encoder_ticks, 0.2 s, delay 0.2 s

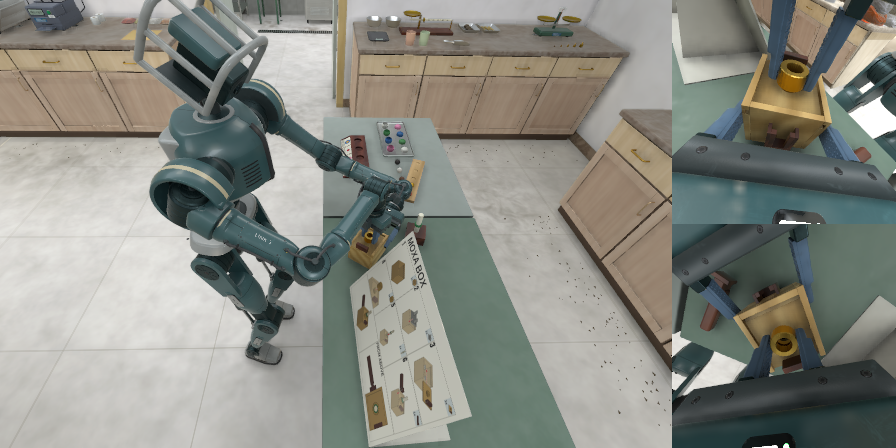R joints 66 11 -73 83 -116 99 12, 466 1 95, 1 0 -100, 82 -57 0, 33. L joints 44 12 -36 50 -83 95 -97, 481 35 52, -39 -83 -41, -91 42 1, 93. Torso joints 461. Base. Camera 456 -687 894, -10 67 -74, 98 17 2
2797,2168,1221,2997,733,3170,2183,33,2552,2189,1644,2614,1109,3133,943,93,461,0,0,2048

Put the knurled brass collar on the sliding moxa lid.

2747,2156,1286,2997,674,3209,2741,30,2552,2189,1643,2613,1108,3134,942,87,461,0,0,2048
